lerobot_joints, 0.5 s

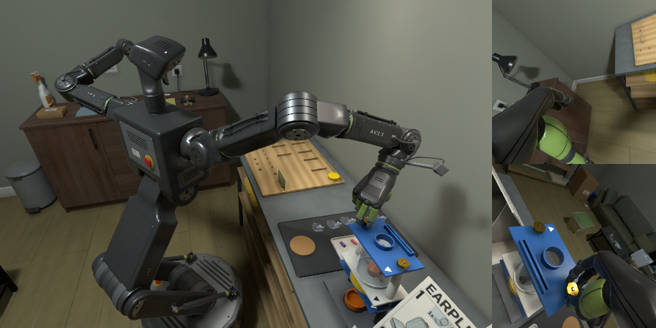R joints -10 125 -32 72 123 -102 149, 200 -660 273, 1 4 -100, -100 6 0, 13, tips 14 33 123, 25 62 125, 3 61 125, -10 43 56, -22 42 51. L joints 62 115 -35 112 109 -75 7, 313 482 386, 0 0 -100, -100 0 0, 96, tips 15 12 123, 21 -106 124, 4 -106 125, -13 -107 122, -28 -104 102. Torso joints 394. Base. Camera -415 -793 815, 61 57 -55, 67 -74 -3
{"right_j1.pos": -9.5, "right_j2.pos": 125.2, "right_j3.pos": -31.9, "right_j4.pos": 71.7, "right_j5.pos": 122.8, "right_j6.pos": -101.5, "right_j7.pos": 148.7, "right_grip.pos": 14, "right_thumb_x.pos": 14.2, "right_thumb_y.pos": 33.5, "right_thumb_z.pos": 123.4, "right_index_x.pos": 24.6, "right_index_y.pos": 62.1, "right_index_z.pos": 124.8, "right_middle_x.pos": 2.8, "right_middle_y.pos": 61.0, "right_middle_z.pos": 125.0, "right_ring_x.pos": -10.0, "right_ring_y.pos": 42.8, "right_ring_z.pos": 56.0, "right_little_x.pos": -21.8, "right_little_y.pos": 42.2, "right_little_z.pos": 51.0, "left_j1.pos": 61.8, "left_j2.pos": 114.9, "left_j3.pos": -34.8, "left_j4.pos": 111.6, "left_j5.pos": 108.6, "left_j6.pos": -75.1, "left_j7.pos": 6.6, "left_grip.pos": 100, "left_thumb_x.pos": 15.0, "left_thumb_y.pos": 12.0, "left_thumb_z.pos": 123.1, "left_index_x.pos": 21.1, "left_index_y.pos": -105.7, "left_index_z.pos": 124.2, "left_middle_x.pos": 4.0, "left_middle_y.pos": -106.2, "left_middle_z.pos": 125.3, "left_ring_x.pos": -12.5, "left_ring_y.pos": -106.9, "left_ring_z.pos": 121.5, "left_little_x.pos": -28.1, "left_little_y.pos": -104.4, "left_little_z.pos": 102.2, "t1.pos": 393.5, "forward.pos": 0.0, "left.pos": 0.0, "turn_left.pos": 0.0}

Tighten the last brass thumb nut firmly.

{"right_j1.pos": -2.3, "right_j2.pos": 129.1, "right_j3.pos": -36.6, "right_j4.pos": 84.0, "right_j5.pos": 114.2, "right_j6.pos": -91.8, "right_j7.pos": 137.8, "right_grip.pos": 33, "right_thumb_x.pos": 15.0, "right_thumb_y.pos": 22.4, "right_thumb_z.pos": 123.6, "right_index_x.pos": 26.0, "right_index_y.pos": 71.5, "right_index_z.pos": 124.8, "right_middle_x.pos": 4.7, "right_middle_y.pos": 71.2, "right_middle_z.pos": 125.2, "right_ring_x.pos": -10.0, "right_ring_y.pos": 40.8, "right_ring_z.pos": 58.0, "right_little_x.pos": -21.8, "right_little_y.pos": 41.7, "right_little_z.pos": 53.0, "left_j1.pos": 62.0, "left_j2.pos": 115.0, "left_j3.pos": -35.2, "left_j4.pos": 111.8, "left_j5.pos": 108.6, "left_j6.pos": -74.9, "left_j7.pos": 6.6, "left_grip.pos": 100, "left_thumb_x.pos": 15.0, "left_thumb_y.pos": 12.0, "left_thumb_z.pos": 123.1, "left_index_x.pos": 21.1, "left_index_y.pos": -105.6, "left_index_z.pos": 124.2, "left_middle_x.pos": 4.0, "left_middle_y.pos": -106.2, "left_middle_z.pos": 125.3, "left_ring_x.pos": -12.6, "left_ring_y.pos": -106.9, "left_ring_z.pos": 121.5, "left_little_x.pos": -28.2, "left_little_y.pos": -104.3, "left_little_z.pos": 102.2, "t1.pos": 394.6, "forward.pos": 0.0, "left.pos": 0.0, "turn_left.pos": 0.0}
